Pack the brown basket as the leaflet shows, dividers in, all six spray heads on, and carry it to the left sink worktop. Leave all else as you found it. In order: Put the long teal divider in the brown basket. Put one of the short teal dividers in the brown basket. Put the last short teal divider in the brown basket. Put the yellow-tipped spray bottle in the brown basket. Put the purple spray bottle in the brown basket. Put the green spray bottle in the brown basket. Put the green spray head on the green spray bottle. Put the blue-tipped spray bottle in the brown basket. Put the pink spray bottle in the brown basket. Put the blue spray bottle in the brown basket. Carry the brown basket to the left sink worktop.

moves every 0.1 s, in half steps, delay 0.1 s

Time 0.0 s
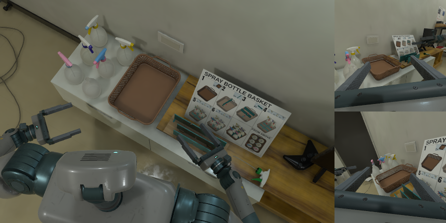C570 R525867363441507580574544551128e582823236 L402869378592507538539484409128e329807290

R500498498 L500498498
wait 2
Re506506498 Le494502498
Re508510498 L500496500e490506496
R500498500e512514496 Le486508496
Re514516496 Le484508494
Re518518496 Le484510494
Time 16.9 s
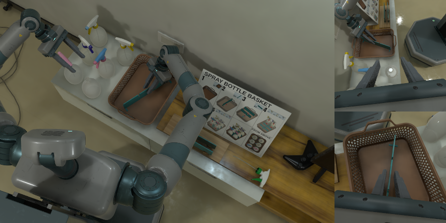C570 R475915428459587471442500582024e530834371 L409847434550583475457499410067e318829405

R498506498 L584532600510498514500
L584532598510498516496
L584532600510498516500e612474556
L584532598510498516495
L582532600510498514500
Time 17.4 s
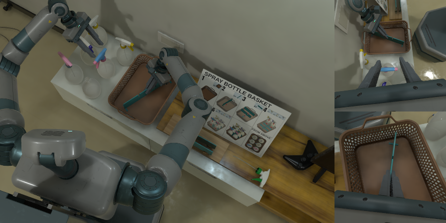C570 R475917428459587471442500582004e530834370 L427854455541589479457498410053e342825418

L582534600510498514497
L578538596510498514500
L572544588510498514500
L554550566510498512500
L532552544510498510500
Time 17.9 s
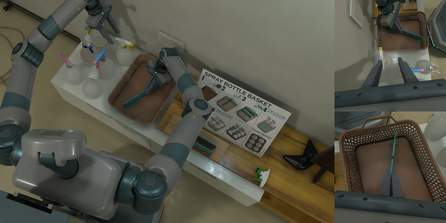C570 R475917428459587471442500581004e530834370 L443862475531594484458498409051e367818426

L514538522
L502522508
L500508502502500500500
hold
hold
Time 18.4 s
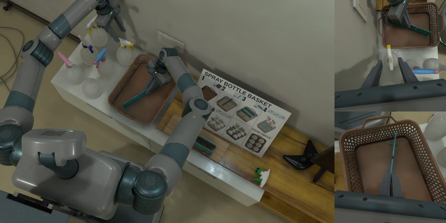C570 R475917428459587471442500581004e530834370 L446868479528595487458500409051e371818426

hold
R498486498500496500500
R498474498500492500500
R494472500500482500500
R494482500500472500500
R492492500500466500500
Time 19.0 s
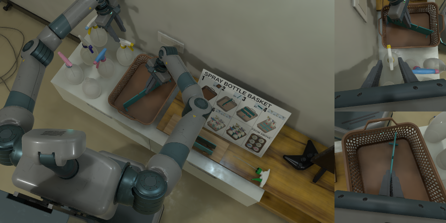C570 R474914428461587469437500578004e528832372 L446868479528595487458500409051e371818426

R492496500500462500500
R492496500500462500500
R492496500500462500500
R494500500500468498500
R494506498500476498500
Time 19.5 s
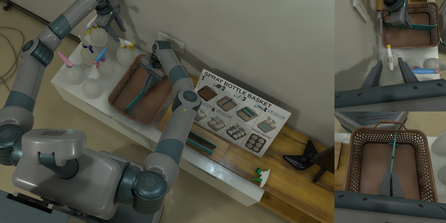C570 R473913429470586459419499558004e516829379 L446868479528595487458500409051e371818426

R498514498500484498500
R498518498
R500516498
R500510498502500500517
hold
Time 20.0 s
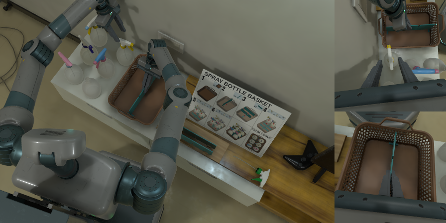C570 R472917429475586457414500551004e510830380 L446868479528595487458500409051e371818426

hold
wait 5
R500498496
hold
hold
hold
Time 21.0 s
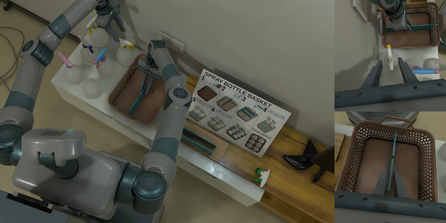C570 R472917429475587457414500551021e511830380 L446868479528595487458500409051e371818426

R504470502
R508442504500502500500
R518422490500510500500
R526422466500520502500
R536438436500530502500
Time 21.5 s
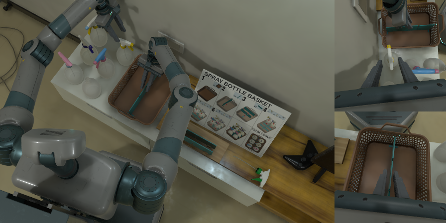C570 R474907428473587459416500555021e522827378 L446868479528595487458500409051e371818426

R542458410498540502500
R544474394498546502500
R546482388498548502500
R548484390498548504500
R550484392498548504500
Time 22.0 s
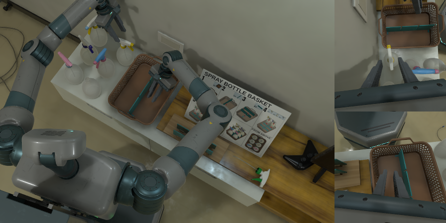C570 R484901408462587470437499578021e553829357 L446868479528595487458500409051e371818426

R556484398498550504500
R562484402498550502500
R568486408498550502500
R572486414498548502500
R578486420498548502500
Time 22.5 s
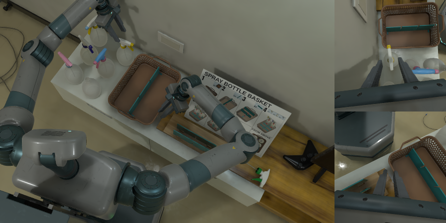C570 R497898389452587485468499595021e575827328 L446868479528595487458500409051e371818426

R582484426498548502503
R590484432498548502500
R594484436498548502500
R600484442500548502500
R604486446500546502500
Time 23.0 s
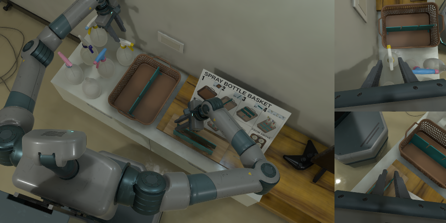C570 R516895375449586502503499600024e587819299 L446868479528595487458500409051e371818426

R610484450500546502500
R612486452498548500500
R608490458500548500500
R596500462500548500500
R570516474500540500500
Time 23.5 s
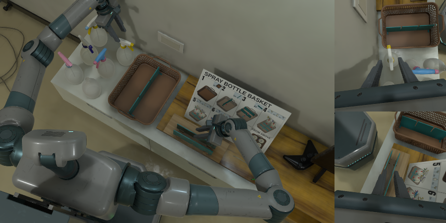C570 R539894366452586519537500593024e591805275 L446868479528595487458500409051e371818426

R538528488500532500500
R514528498500522500500
hold
R500506500
hold
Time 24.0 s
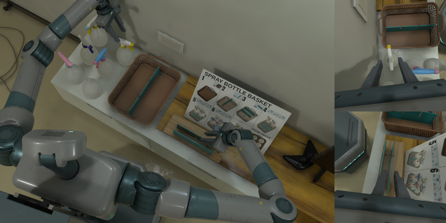C570 R544898364455585526551500586024e591804271 L446868479528595487458500409051e371818426

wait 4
R496498500
R496498502
hold
hold
hold
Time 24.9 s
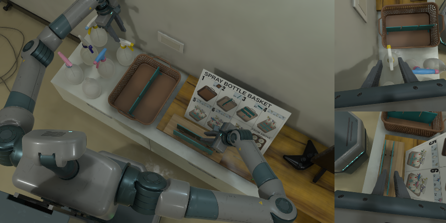C570 R544898365455586526551500586024e591804272 L446868479528595487458500409051e371818426

R494514504
R488532508
R482550508
R484556508e496534530
R486552506
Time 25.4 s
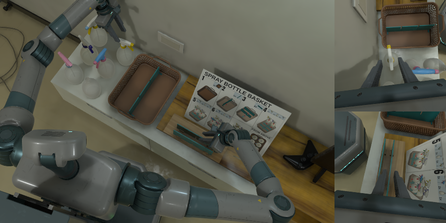C570 R541905366455585526551500586024e590808275 L446868479528595487458500409051e371818426

R490540506
R494526502
R496514502
hold
hold
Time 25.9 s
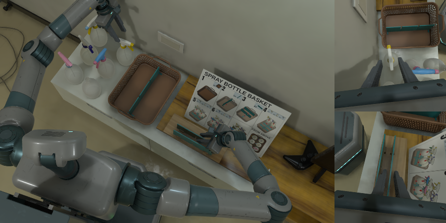C570 R540911367455585526551500586024e589812277 L446868479528595487458500409051e371818426

hold
R498498498500500500477
hold
hold
R500496500
hold
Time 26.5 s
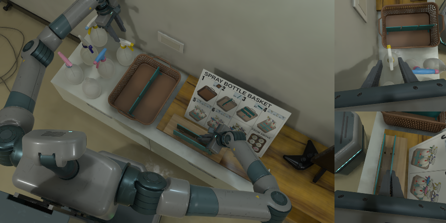C570 R540911367455585526551500586003e589812277 L446868479528595487458500409051e371818426

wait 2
R498468500
R498434502
R496398512
R490384528
R464408556
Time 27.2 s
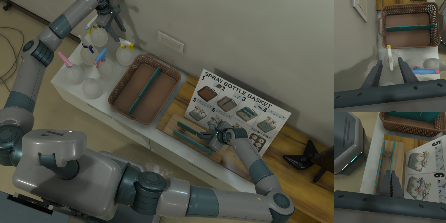C570 R540898368456586526551500586003e591806275 L446868479528595487458500409051e371818426

R438444586
R416476606
R410490614e482562626
R408496614
R406496616
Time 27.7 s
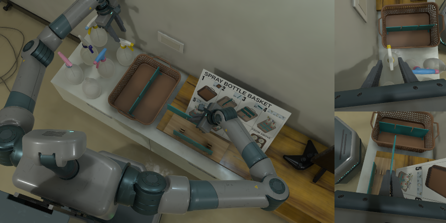C570 R524891389455586526550501586003e588815295 L446868479528595487458500409051e371818426

R406498616
R406496616
R406496614
R406496614
R408498614
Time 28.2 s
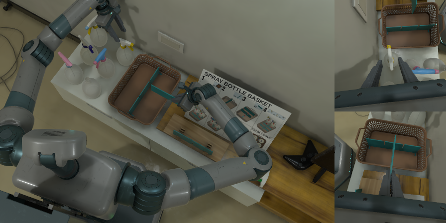C570 R505891413455586526550501586003e578826322 L446868479528595487458500409051e371818426

R408498614e428522626
R408502614
R414506608
R432524582
R456536554
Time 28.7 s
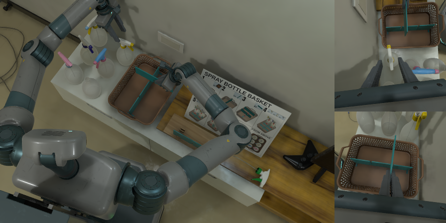C570 R486893436455586525550501586003e562830346 L446868479528595487458500409051e371818426

R478534524
R492520508
hold
hold
hold
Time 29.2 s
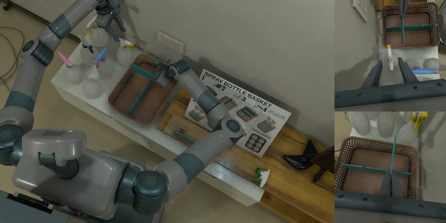C570 R484898439455586526551500586003e558832349 L446868479528595487458500409051e371818426

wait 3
R502496500
hold
hold
R500498498
hold
hold
R498510494
R498522490
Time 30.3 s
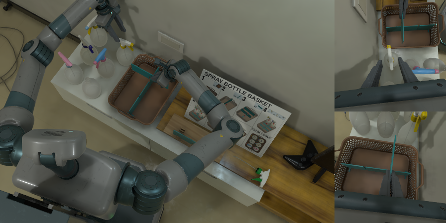C570 R484898439455585526551500586003e559833349 L446868479528595487458500409051e371818426

R498530490
R498532494
R498538498
R500548498
R500556498
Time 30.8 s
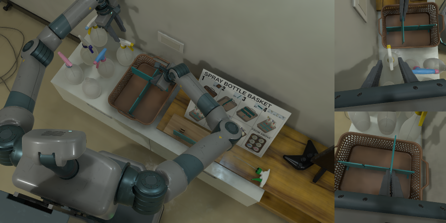C570 R484906438455586526551500586003e557836347 L446868479528595487458500409051e371818426

R500560498
R498552498
R498540498
R500522500
R500510500500500500517
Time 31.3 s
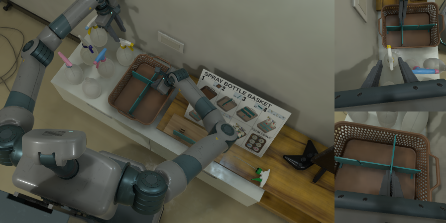C570 R484916437455585526551500586003e554841347 L446868479528595487458500409051e371818426

hold
hold
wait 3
R506470494
R512438490
R520402488
